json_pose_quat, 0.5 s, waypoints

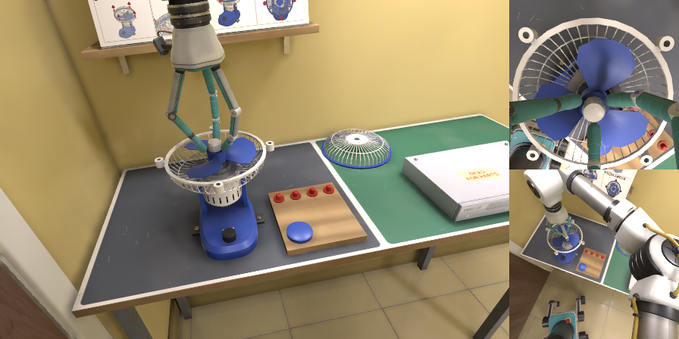R 621 -141 192, 0 -1 -100, -16 -99 1, 32, tips 0 -22 199, 19 11 200, -20 11 200. Base. Camera 182 62 454, 69 -45 -57, -59 -80 -8
{"arm": {"position": [0.621, -0.141, 0.192], "rotation": [0.004, 0.997, -0.078, 0.000], "gripper": 0.032, "thumb": [0.000, -0.022, 0.199], "index": [0.019, 0.011, 0.200], "middle": [-0.020, 0.011, 0.200]}, "base": [0.000, 0.000, 0.000]}

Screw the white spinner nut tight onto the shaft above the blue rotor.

{"arm": {"position": [0.620, -0.141, 0.193], "rotation": [0.001, 0.853, 0.522, -0.001], "gripper": 0.008, "thumb": [0.000, -0.015, 0.199], "index": [0.013, 0.007, 0.200], "middle": [-0.013, 0.007, 0.200]}}
